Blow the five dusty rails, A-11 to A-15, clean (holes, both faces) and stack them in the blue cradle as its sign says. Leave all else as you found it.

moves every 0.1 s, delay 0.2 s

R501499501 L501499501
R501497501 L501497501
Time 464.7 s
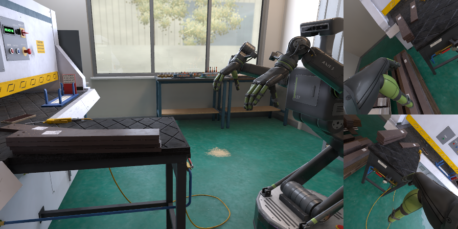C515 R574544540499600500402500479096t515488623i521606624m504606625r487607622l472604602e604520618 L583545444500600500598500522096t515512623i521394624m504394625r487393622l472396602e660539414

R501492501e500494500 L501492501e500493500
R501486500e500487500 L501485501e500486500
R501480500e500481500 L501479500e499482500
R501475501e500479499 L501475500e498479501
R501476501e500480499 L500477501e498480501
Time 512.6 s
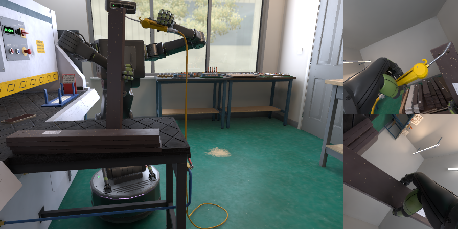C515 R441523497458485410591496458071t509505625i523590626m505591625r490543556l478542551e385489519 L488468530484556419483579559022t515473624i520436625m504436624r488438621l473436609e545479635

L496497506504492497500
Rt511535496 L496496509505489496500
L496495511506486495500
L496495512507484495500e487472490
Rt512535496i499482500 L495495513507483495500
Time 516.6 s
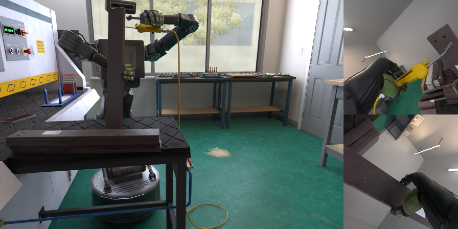C515 R442523497458485410591497458071t514505625i522590626m505591625r490543556l478542551e385489519 L480469543522571433473570566022t515472624i520435625m504436624r488437621l473436609e531456624

Rt507535495
hold
hold
hold
hold
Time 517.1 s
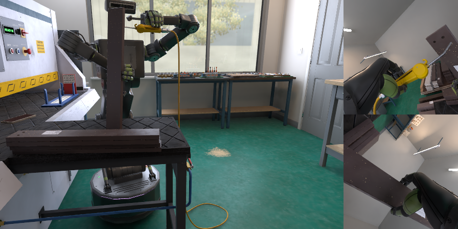C515 R441523497458485410591497458071t514505625i522591626m505591625r490543556l478542551e385489519 L479469542521571433473570566022t515472624i520435625m504436624r488437621l473436609e532456624

hold
hold
hold
hold
hold
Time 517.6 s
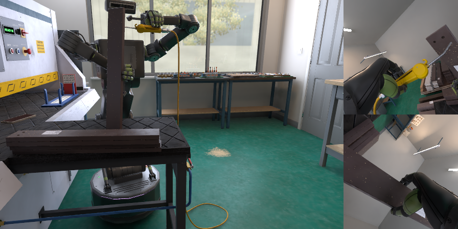C515 R441523497458485410591497458071t514505625i522591626m505591625r490543556l478542551e385489519 L479469543521571433473570566022t515472624i520435625m504436624r488437621l473436609e532456624

hold
hold
L501493500500501500500
L504486499
L510476498500502500500e505501516
L516467497501504500500e507503520
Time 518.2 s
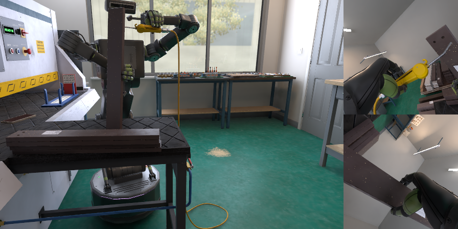C515 R441523497458485410591497458071t514505625i522591626m505591625r490543556l478542551e385489519 L480468542521571433474570566022t515472624i520435625m504436624r488437621l473436609e532457626

R496505499502499501500 L521464496501504500500e508505519
R496505498502497501500 L524467494501504500500e507506516
R496505496502493501500 L524478493
R497505493503489502500e477498497 L524486493501501500500
R497504491505485502500e462502496 L522493493502500500500
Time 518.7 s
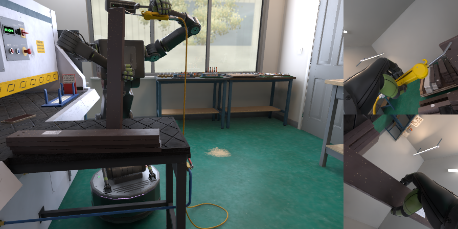C515 R442523497461485409592498461071t514505625i522591626m505591625r490543556l478542551e382488519 L491452540516573433478569569022t515472624i520435625m504436624r488437621l473436609e536459634

R497504489505482503500e453507498 L522495492502500500500
R498504488505481503500e445511500 L522497492
R498505489505480503500e446507504 L523496493501499500500
R498505489505480504500e448506508 L524497493502499500500
R498505489505480504500t508535496i500484500m500482498e452504511 L524498493502500500500
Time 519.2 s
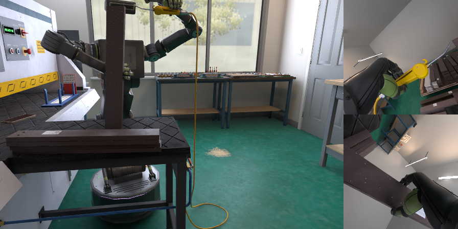C515 R442523491489489401599503489071t513504625i522590626m505590625r490543556l478542551e358490519 L505450537516575436479566572022t515472624i520435625m504436624r488437621l473436609e539463637

R498505488505480503500e457499512 L525500492502500500500
R498504489506480503500e465497513 L526501492502499500500
R498504490505481503500 L523502492502499500500
R498505491504484503500 L520503494502499499500
R498505494504489502500 L513500496
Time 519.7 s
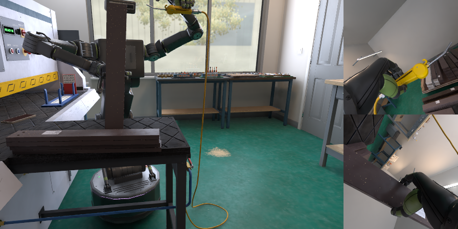C515 R443522485524495403597508524071t514504625i522590626m504590625r490543556l478542551e338489525 L519450533516578439478563575022t515472624i520435625m504436624r488437621l473436609e540466638

R498505498504493501500 L507499498501500500500
R498505500503496501500 L502499500
hold
Rt505536495
L499498500
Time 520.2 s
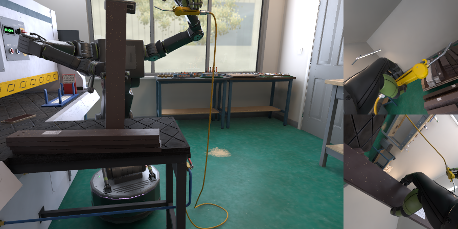C515 R444522482538498408592510538071t515504625i522590626m504589625r490543556l478542551e333490527 L525451531517579441479561576022t515472624i520435625m504436624r488437621l473436609e541467638

hold
L498498500
hold
hold
Rt505535496m502483498
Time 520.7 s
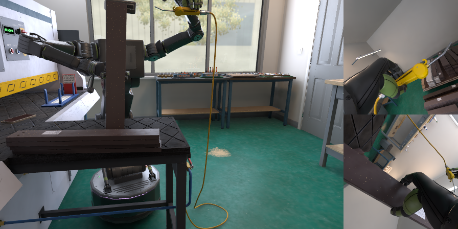C515 R444522482538498408592509538071t515504625i522590626m504590625r490543556l478542551e333490527 L525451531517579441479561576022t515472624i520435625m504436624r488437621l473436609e541467637

hold
hold
hold
hold
hold
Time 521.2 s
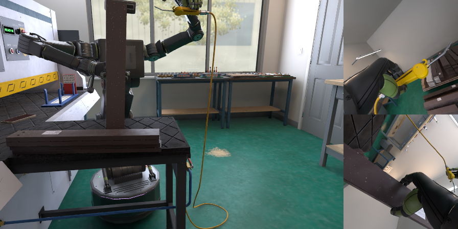C515 R444522482538498408592509538071t515504625i522590626m505590626r490543556l478542551e333490527 L525451531517579441479561576022t515472624i520435625m504436624r488437621l473436609e541467638

hold
hold
hold
Rt504535496i501484500
hold
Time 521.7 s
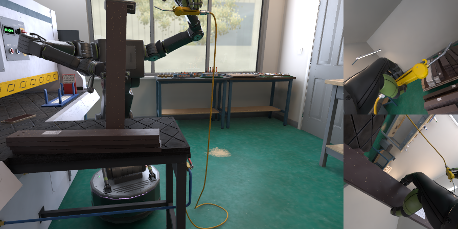C515 R444522482538498408592509538071t515504625i522590626m505590626r490543556l478542551e333490527 L525451531517579441479561576022t515472624i520435625m504436624r488437621l473436609e541467638

hold
hold
hold
hold
L498499500500500499500
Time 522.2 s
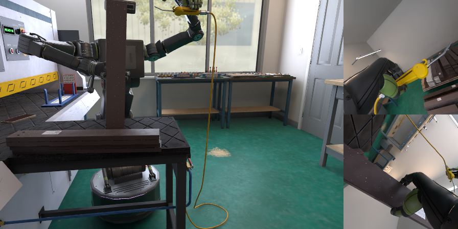C515 R444522482538498408592509538071t514504625i523590626m505590626r490543556l478542551e333490527 L525451531517579441479561576022t515472624i520435625m504436624r488437621l473436609e541467638

L497501500
L496504499502501498500
L496506499503501497500
L496506499503501496500
L496506499502501496500
L496506499502500497500
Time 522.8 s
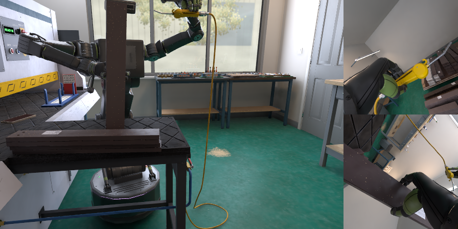C515 R444522482538498408592509538071t514504625i523590626m505590626r490543556l478542551e333490527 L524454531520580443483560578022t515472624i520435625m504436624r488437621l473436609e541467637

L497506499502500498500
L497505499502500498500t508472490m501504499r499502500
L497505499502500497500
L497505499502500497500
L497504500502499498500
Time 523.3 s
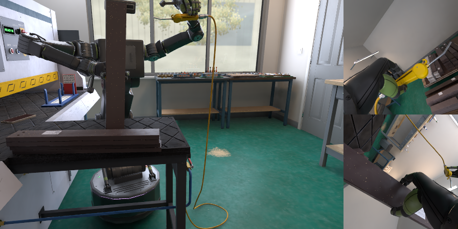C515 R444522482538498408592509538071t514504625i523590626m505590626r490543556l478542551e333490527 L523458530523581446486558581022t515472624i520435625m504436624r487438621l473436609e541467636

L497502500501499498500
L496501499501500498500
L497502499501500498500
L497502499501500498500
L497501500501500498500
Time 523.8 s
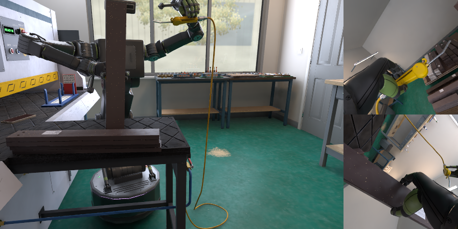C515 R444522482538498408592509538071t514504625i523590626m505590626r490543556l478542551e333490527 L522460529527581448488556582022t516473624i520435625m505436624r486438621l473436609e541467635

L497501500502499498500
L497501500502499498500
L497501499501500498500
L497501499501500498500t506472490r500502499
L497502499
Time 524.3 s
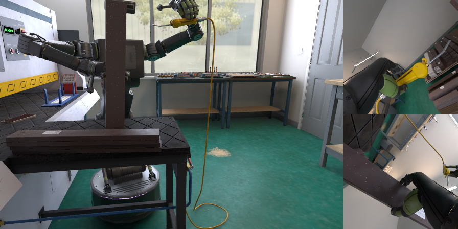C515 R444522482538498408592509538071t514504625i523590626m505590626r490543556l478542551e333490527 L522462529530582451490554584022t516473624i520435625m505436624r486438621l473436609e540467634

L497502500501500498500
L497502500502500498500
L497501499502499498500
L497501499501499498500
L497502500501500498500
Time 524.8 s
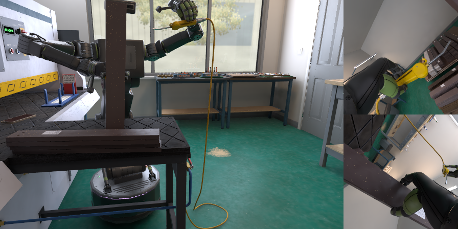C515 R444522482538498408592509538071t514504625i523590626m505590626r490543556l478542551e333490527 L521464529533582453492552585022t515473624i520435625m505436624r486438621l473436609e540466633

L497502500501500499500
L497501499501500498500
L497501499501499498500
L497502499501499498500
L497502500502500498500
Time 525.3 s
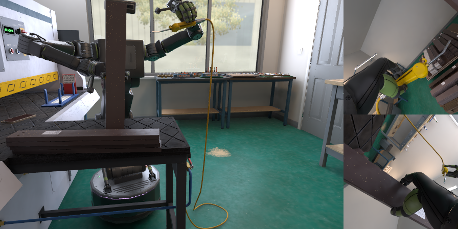C515 R444522482538498408592509538071t514504625i523590626m505590626r490543556l478542551e333490527 L520465528536582455493550586022t515473624i520435625m505436624r486438621l473436609e539466631

L496502500502500498500e497496499
L496501499501500498500t505472490m500504498
L495501498502499497500
L495501498502499497500
L493501498503499496500
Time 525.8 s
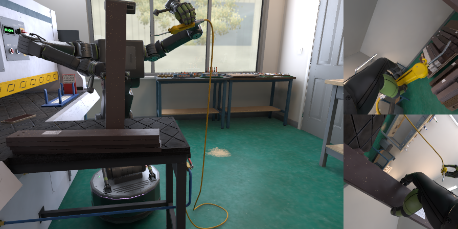C515 R444522482538498408592509538071t514504625i523590626m505590626r490543556l478542551e333491527 L519467527539582458495548588022t515473624i520436625m504436624r486438621l473436609e538464630

L493501498503499496500
L493501497503499496500
L492502497503500496500
L493501497503500496500
L493501498503499496500
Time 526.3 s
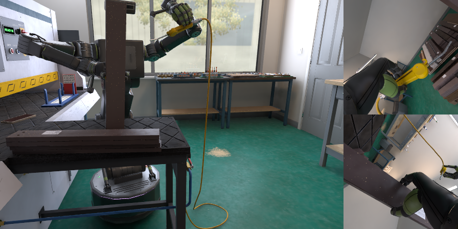C515 R444522482538498408592509538071t514504625i523590626m505590626r490543556l478542551e333491527 L516469526546581463498543590022t515473624i520436625m504436624r486438621l473436609e536462626

L493501498503499496500
L492502497503499496500
L493503497502499497500
L494505498502500497500
L496509499
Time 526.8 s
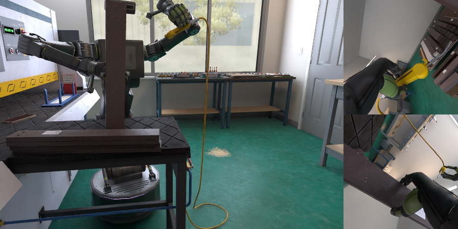C515 R444522482538498408592509538071t514504625i523590626m505590626r490543556l478542551e333491527 L513470524552579468499538592022t515473624i520436625m504436624r486438621l473436609e533459622

L497513499
L498515500500499500500
L499516500e501502500
L499519500499500501500
L499522501498500503500
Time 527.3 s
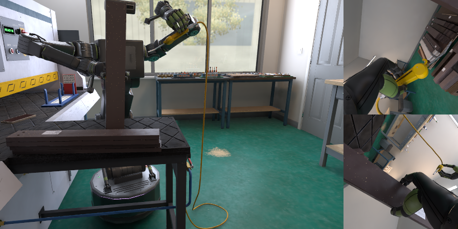C515 R444522482538498408592509538071t514504625i523590626m505590626r490543556l478542551e333491527 L512478524553579469500537593022t515473624i520436625m504436624r486438621l473436609e533461621

L499533501495500507500
L501542501492500510500
L502550502490500512500
L502553503489500514500e516537511
L501553503489500514500e514537512
